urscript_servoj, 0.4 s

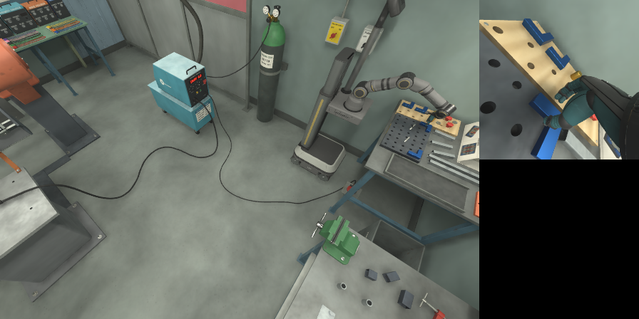R joints 1 44 2 69 37 68 -104, 564 105 233, 5 -3 -100, 1 100 -3, 39, tips 13 12 105, 16 63 106, 4 64 106. Torso joints 492. Base. Camera 150 -1578 1325, -36 43 -83, 78 62 -2
servoj([0.0156, 0.7754, 0.0388, 1.2007, 0.6415, 1.1851, -1.8237])
rq_move(132)
set_thumb([0.013, 0.012, 0.105])
set_index([0.016, 0.063, 0.106])
set_middle([0.004, 0.064, 0.106])
set_torso([0.492])
set_base([0.000, 0.000, 0.0000])

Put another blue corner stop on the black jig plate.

servoj([-0.1791, 0.6306, 0.0587, 1.4009, 0.6781, 1.0493, -1.6737])
rq_move(100)
set_thumb([0.013, 0.008, 0.105])
set_index([0.017, 0.070, 0.106])
set_middle([0.003, 0.070, 0.106])
set_base([0.000, 0.000, -0.0003])
